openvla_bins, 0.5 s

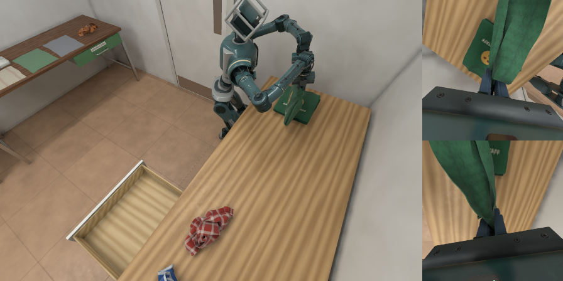R 524 -283 1115, 24 60 76, 94 3 -33, 9. L 567 -441 1218, 25 60 76, -94 -3 33, 9. Base. Camera 1902, -4 -57 -82

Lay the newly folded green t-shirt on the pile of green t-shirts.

151 131 127 128 88 100 12 117 128 130 128 90 101 14 128 128 128
